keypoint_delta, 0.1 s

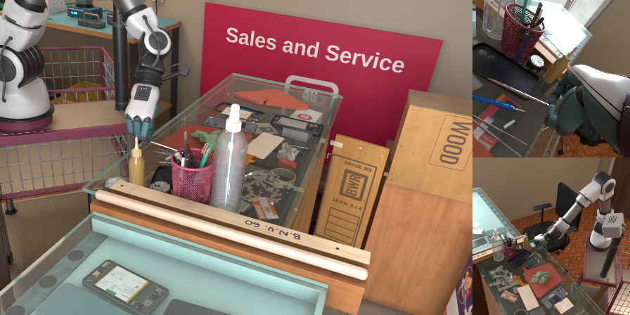R -171 484 928, 0 100 0, -13 0 -99, 0, tips 18 38 106, 20 51 108, 7 44 64, -10 42 58. Camera 1441, 5 48 88, 100 -10 0

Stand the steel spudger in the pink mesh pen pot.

R513485502483499494485498494t500503498i500496497m500500500r500499501
